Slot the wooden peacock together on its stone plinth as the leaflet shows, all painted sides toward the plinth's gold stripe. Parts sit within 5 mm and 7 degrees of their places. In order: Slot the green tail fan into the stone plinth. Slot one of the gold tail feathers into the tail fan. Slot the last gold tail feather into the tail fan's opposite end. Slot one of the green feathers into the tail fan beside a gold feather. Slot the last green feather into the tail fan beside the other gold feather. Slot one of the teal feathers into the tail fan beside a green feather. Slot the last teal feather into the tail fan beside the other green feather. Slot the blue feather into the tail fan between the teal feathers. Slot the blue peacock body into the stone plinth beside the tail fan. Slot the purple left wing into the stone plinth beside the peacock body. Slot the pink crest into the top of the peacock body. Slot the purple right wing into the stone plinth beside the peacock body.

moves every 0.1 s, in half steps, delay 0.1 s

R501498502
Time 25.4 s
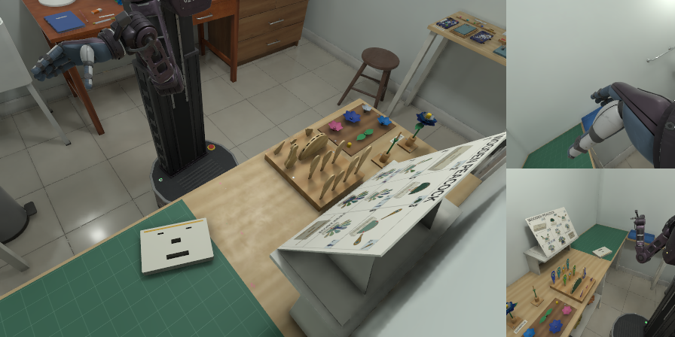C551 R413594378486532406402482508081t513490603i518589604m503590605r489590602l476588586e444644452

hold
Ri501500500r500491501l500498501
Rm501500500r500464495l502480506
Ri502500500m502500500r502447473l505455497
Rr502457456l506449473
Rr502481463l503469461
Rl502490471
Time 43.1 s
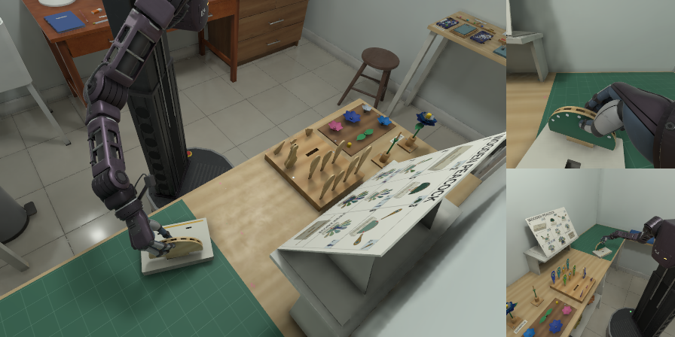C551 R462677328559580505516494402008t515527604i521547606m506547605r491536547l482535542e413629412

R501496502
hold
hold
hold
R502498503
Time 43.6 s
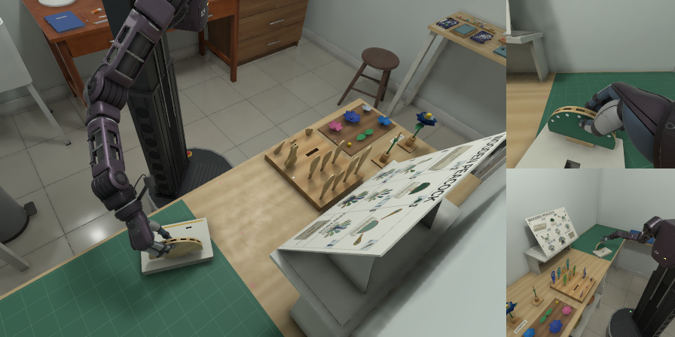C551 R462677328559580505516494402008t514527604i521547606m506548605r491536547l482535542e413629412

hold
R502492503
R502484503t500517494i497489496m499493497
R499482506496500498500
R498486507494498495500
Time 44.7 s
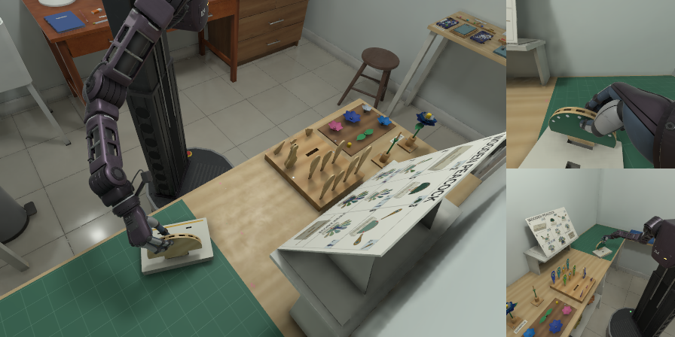C551 R462674329562579503517490402008t513527604i520547606m505548605r491536547l482535542e411630414

R503504500507500500500
R503506500512500499500
R504508499
R503510500
R504506502
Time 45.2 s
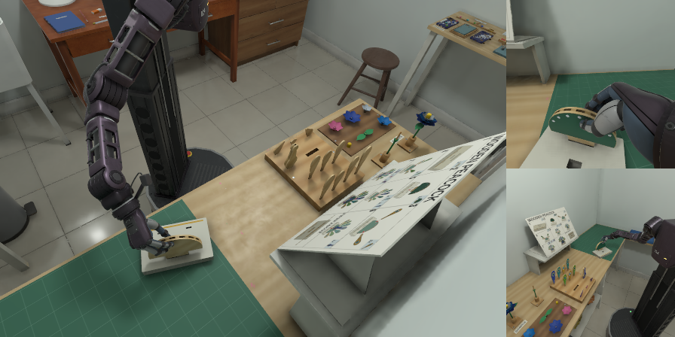C551 R462676329562578507517495402008t513527604i520547606m505548605r491536547l482535542e413629412

R502504503
R502504503
R501506502
R501508502
R502510503
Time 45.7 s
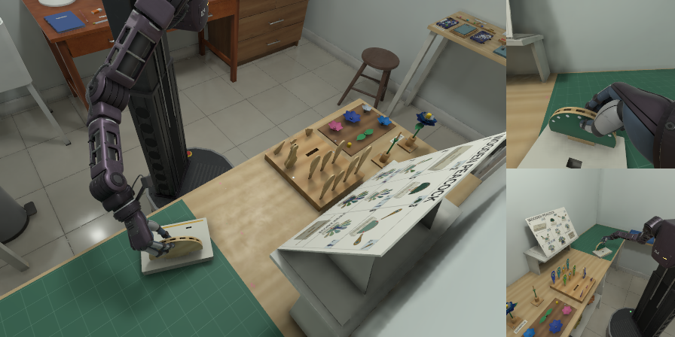C551 R462678329562578507517495402008t513527604i520547606m505548605r491536547l482535542e414630412

R502510503
R502510503
R501510502
R501510502
R501506502
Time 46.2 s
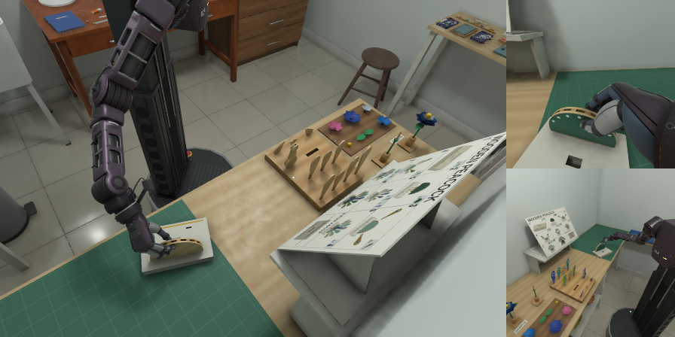C551 R462681329562578507517495402008t513527604i520547606m505548605r491536547l482535542e416631412

R502502503
R502502503
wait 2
Rt500511496i499493497m500495498
R502498503t500503499i500498499m500499499
Rt500499500i500502500m500502500
Rt500497500i500504500m500504500
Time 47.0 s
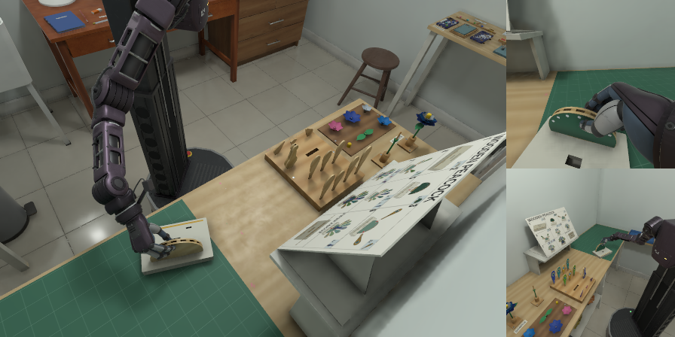C551 R462681329562578507517495402009t513526604i521548606m505549605r491536547l482535542e416632412

Rt500494500i500508500m500507500r500500501l500500501
R501494502t500492500i499510500m500508500r500498503
R497478500t500497500i499507500r500499502l500499503
R494460502m500502500r500499505l501497504
R500454510498498501500l501499505
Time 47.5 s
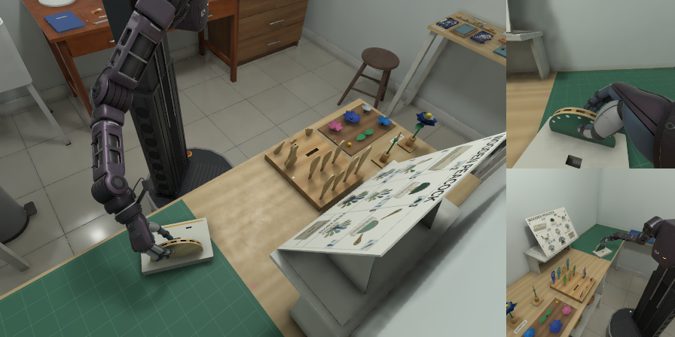C551 R462680329562578507517495402026t513519604i520558606m505557605r491535549l481534544e415631412

R512456519498496504500i500499500r500500502
R538466537495490506500r500500502l500500502
R562474553493486510500l500500502
R581484569491486512500
R589488573491486512500r500500501
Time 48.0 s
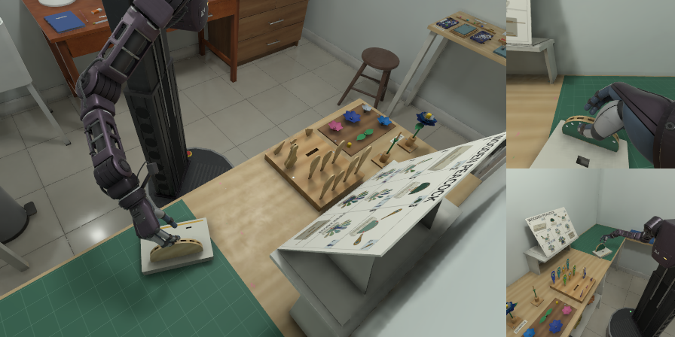C551 R467671335558581508523493403024t513520604i520557606m505558605r491534554l482533549e408627415

R593490575493486510500
R595492574493486510500
R597492573491488512500r500499501
R597494573491488512500
R597492573493488510500
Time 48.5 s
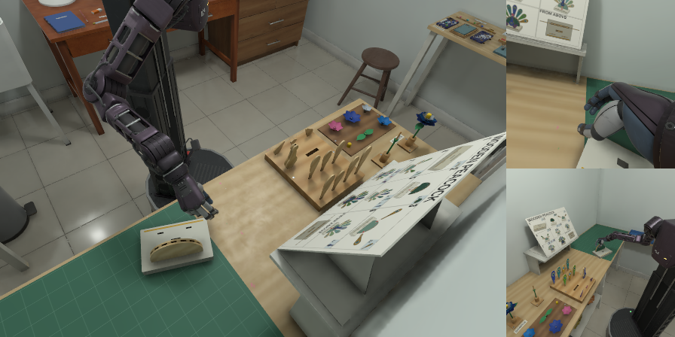C551 R489669353549587507534489407024t513520604i520557606m505558605r491534555l482533550e411633418

R595492571492490509500
R594492569492492509500
R597490570492492509500
R597490570494492509500
R596490568494492509500
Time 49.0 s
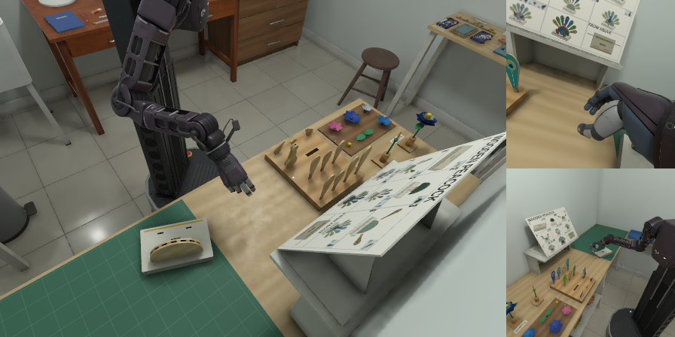C551 R513667371540591504543485411024t513520604i520557606m505558605r491534556l482533550e426643421

R597488570493494508500
R599488569493496508500
R599488569493496508500
R597488567493496508500
R597488567492496506500
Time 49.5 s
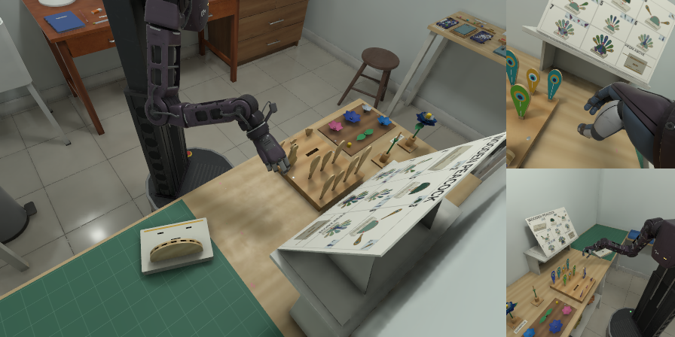C551 R539664389533594500548483414024t513520604i520557606m505558605r491534556l482533550e453650424

R598490564492496506500
R598492564490498507500e598494524
R597494563492498509500e600488533
R594502559492498509500e595488547
R589512556490498507500
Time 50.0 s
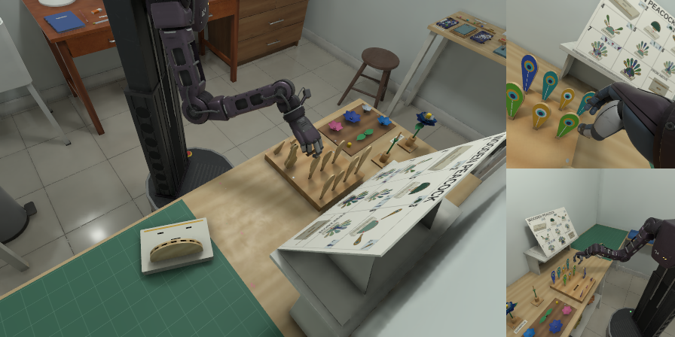C551 R564663404526596494551481416024t513520604i520557606m505558605r491534556l482533550e478649433

R568530541490498507500
R544544525492496509500
R520554510
R508550501
R500532500
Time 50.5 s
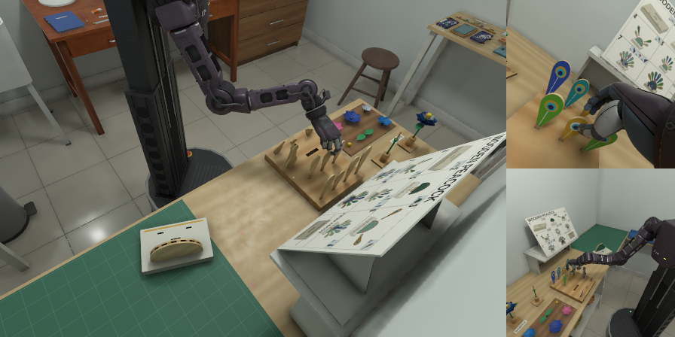C551 R576671411520597488554479419024t513520604i520557606m505558605r491534556l482533550e487647438

R498512501
hold
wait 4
R497498502
hold
hold
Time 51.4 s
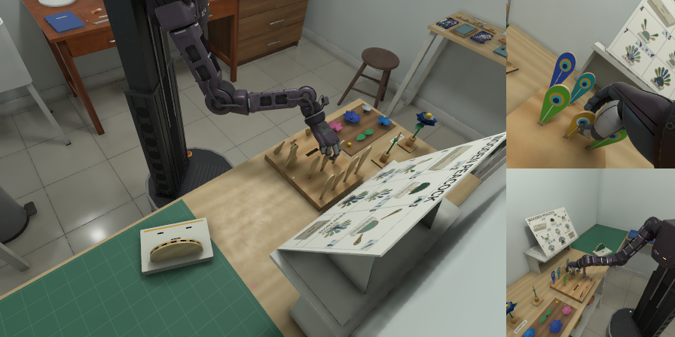C551 R576675411521597488554479419024t513520604i520557606m505558605r491534556l482533550e487647439

R498498501
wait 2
Rt499505500i500493500m500495500
R498496501
Rt500505500i500493499m500495500
Rt500504500i500493499m500494500
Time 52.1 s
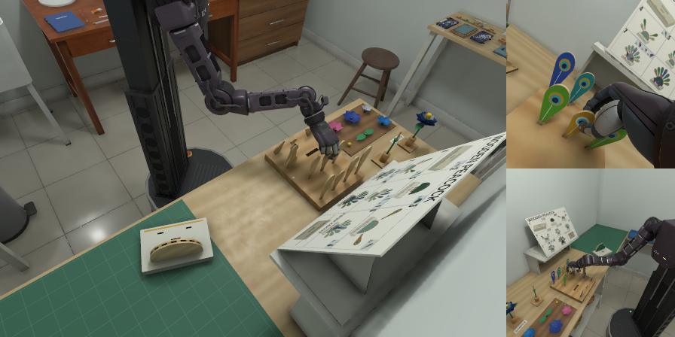C551 R576675410521597488554479419014t512525604i520551606m505553605r491534556l482533550e487647438

Rt500504500i500494500m500495500
Rt500504500i500495500m500494500
Rt500505500i500495500m500494500
Rt500505500m500494500
Rt500502500m500498500
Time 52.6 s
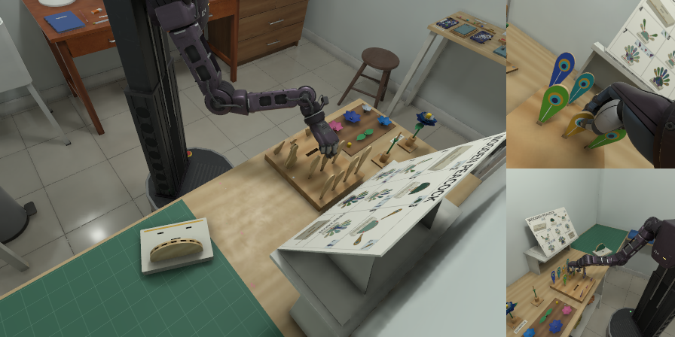C551 R576675410521597488554479419002t513530605i520544606m505545606r491534556l482533550e487647438

Rt502517493i498491496m499492495r500500499l500500499
Rt504532482i495484491m498485489r500500497l501500498
R500494503t507541471i493479487m498480485
R498476504t507539472r500500497l501500498
R498452501t507539473i492478488m497479486l501500498
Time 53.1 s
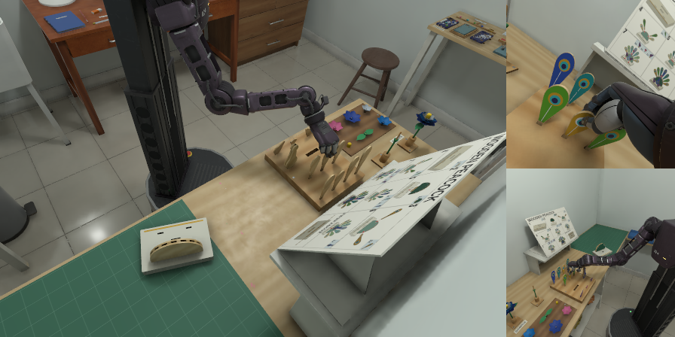C551 R576674411521597488554479419000t512533604i521542605m505544605r491533553l482533548e487647438

R498426494497502502500i493478487r500500498
R501410484496504505500i492477487r500500498l500500498e536482508
R498410461494508512500e557478550
R494422439493512518500r500500498l500500498e571468569
R481446422491516524500e567462550
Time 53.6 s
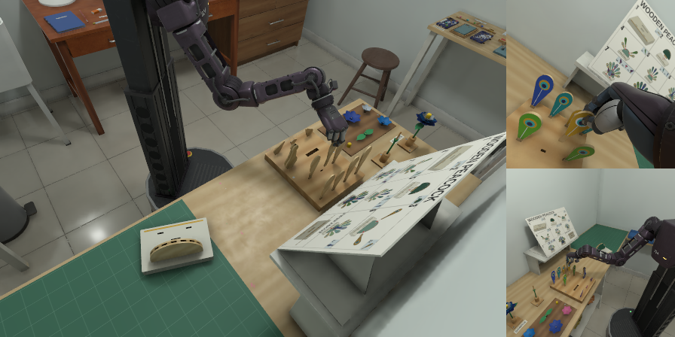C551 R576655405515598485552479417000t512533604i520542605m506544605r492533550l482533546e493644441

R470466410488516527500e552462513
R457484402487516530500m497479485r500501498l500501499e532470486
R450496403486516531500e517478472
R441506407484514529500e510486477
R435514416484512529500e506492488
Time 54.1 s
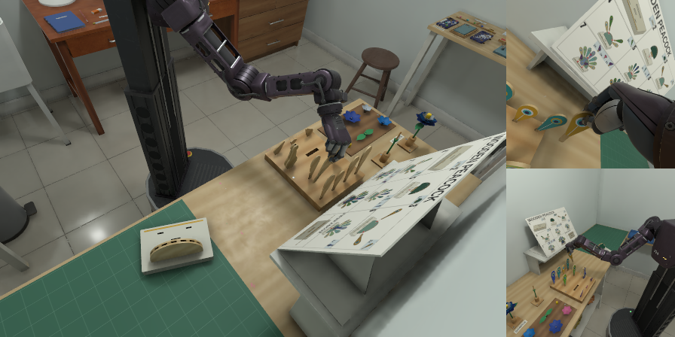C551 R565650379487596474545483412000t512533604i520542605m506544605r492534548l482534544e505636444

R428518424484510529500e494500482
R425522429486510531500t508538473r500501499l500501499e480508467
R420528430487508530500e468518461
R418530437488508527500e462520463
R414530442486506528500
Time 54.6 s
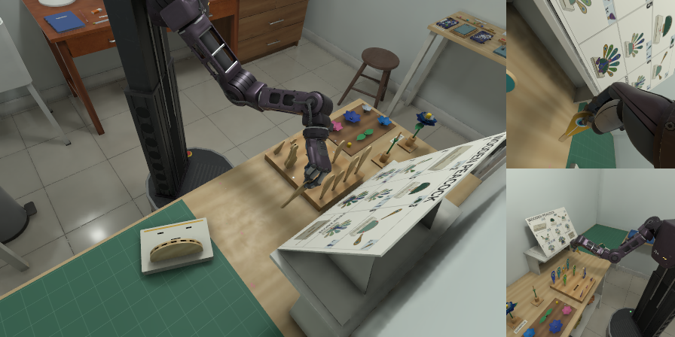C551 R547655362464587467543484411000t512533604i520542606m506544605r492535547l482535543e502637438

R412532446486506528500i492477486r500501500
R410534450488504527500
R408534454488504527500e455524484
R407536459489504528500e458522494
R409536465489504528500e457522492
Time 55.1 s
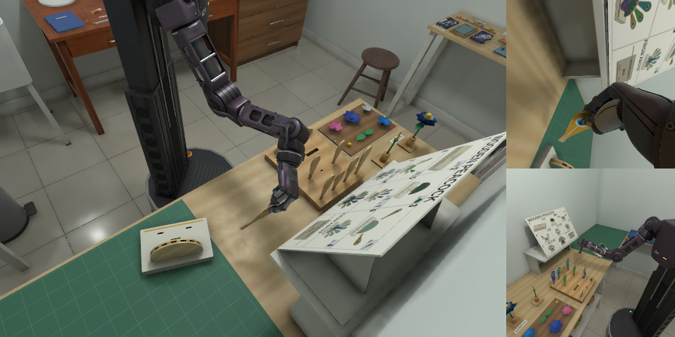C551 R522664347441570460543484411000t512533604i520542605m506544605r492536547l482535543e488644431

R416532471489504526500
R428528477490504523500
R446522485492502516500
R465516494494502509500
R482510499
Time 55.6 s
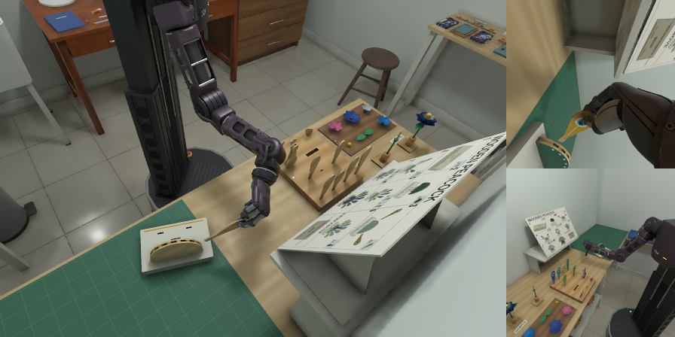C551 R506671341430556456543485411000t512533604i520542605m506544605r492536547l482535543e479648429

hold
hold
hold
R498498501499502498500
R496502501494510495500
R493504498494512495500
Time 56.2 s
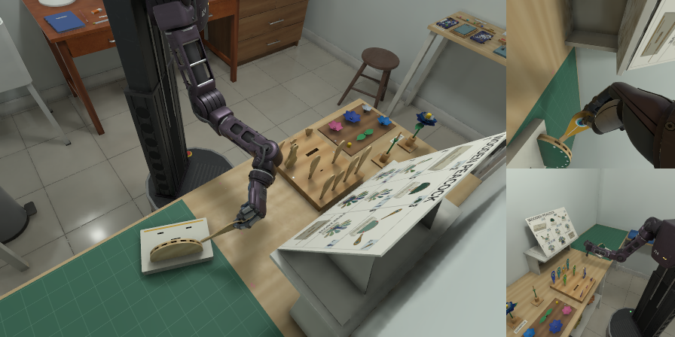C551 R504672341429556458540483410000t512533604i520542605m506544605r492536547l482535543e478648429

R493504498
R492502499
R493502500
R494500499
R494500499
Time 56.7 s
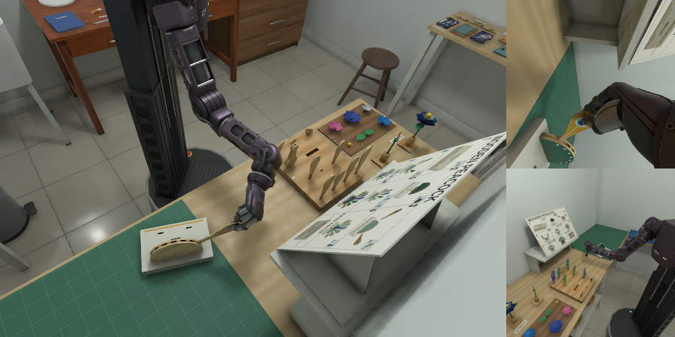C551 R503673340428556459537481409000t512533604i520542605m506544605r492536547l482535543e478648429

R493502500
R494502502
R494504502
R493504500t509538474i492476485
R490504500
